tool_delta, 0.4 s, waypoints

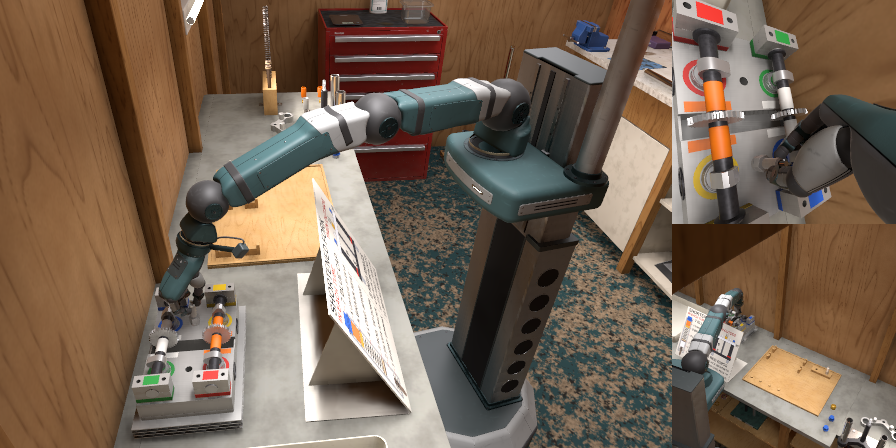R -273 714 714, 6 96 27, -69 24 -68, 1, tips 13 35 123, 16 58 124, 7 44 63. Base. Camera 846, 1 58 81, 100 -2 0

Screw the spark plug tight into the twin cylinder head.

R496500501507562586499t504514495i502488496m500500500 B500500499
